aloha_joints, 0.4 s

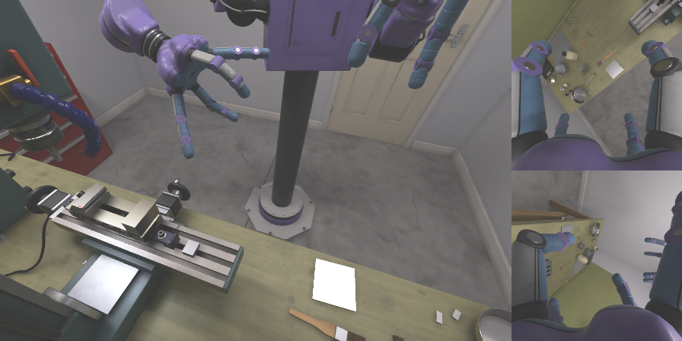R joints -10 115 112 -15 49 108, 565 -276 367, 37 80 -47, 58 19 79, 108, tips 0 -66 179, 145 0 158, 0 62 179, -145 0 158. L joints 83 -22 61 112 154 -156, 753 -12 519, 45 -18 -87, -34 -94 1, 195, tips 0 110 179, 110 0 179, 0 -110 179, -110 0 179. Camera 1011 -259 619, -70 4 -71, 5 100 2
[1.453, -0.383, 1.058, 1.950, 2.695, -2.724, 1.00, 0.000, 0.110, 0.179, 0.110, 0.000, 0.179, 0.000, -0.110, 0.179, -0.110, 0.000, 0.179, -0.169, 1.999, 1.951, -0.264, 0.853, 1.880, 0.55, 0.000, -0.066, 0.179, 0.145, 0.000, 0.158, 0.000, 0.062, 0.179, -0.145, 0.000, 0.158]

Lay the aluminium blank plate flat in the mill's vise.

[1.452, -0.382, 1.166, 1.957, 2.689, -2.724, 1.00, 0.000, 0.110, 0.179, 0.110, 0.000, 0.179, 0.000, -0.110, 0.179, -0.110, 0.000, 0.179, -0.204, 1.802, 2.012, -0.043, 0.602, 1.829, 0.58, 0.000, -0.066, 0.179, 0.146, 0.000, 0.158, 0.000, 0.067, 0.179, -0.146, 0.000, 0.158]
